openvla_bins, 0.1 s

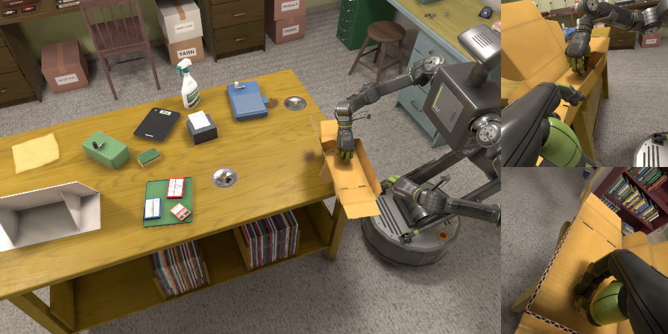R 439 -47 1794, 1 66 75, 5 75 -66, 1, tips 15 40 123, 23 56 124, 6 58 125, -10 40 64, -21 40 58. L 616 84 1572, 23 19 96, 75 59 -30, 96, tips 15 12 123, 23 -106 124, 6 -107 125, -10 -40 66, -21 -39 60. Base. Camera 2125, -3 -65 -76

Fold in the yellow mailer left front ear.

127 127 129 128 128 128 24 128 128 128 128 128 128 128 128 128 128 128 128 128 128 128 128 130 130 131 128 121 239 128 118 130 128 136 130 128 134 129 128 128 128 128 128 128 128 128 128
